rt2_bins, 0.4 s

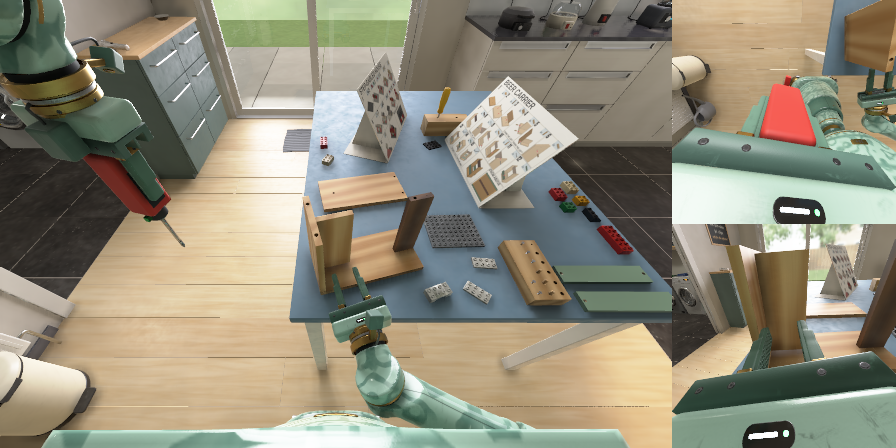R 396 -22 130, 96 27 -3, 27 -95 16, 37. L 401 283 388, 1 2 -100, -24 -97 -2, 42. Base. Head 0 50. Camera 129 0 630, 64 0 -77, 0 -100 0

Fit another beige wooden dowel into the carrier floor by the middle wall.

0 130 93 134 93 173 127 170 128 128 128 128 128 128 181 128 128 128 128 128
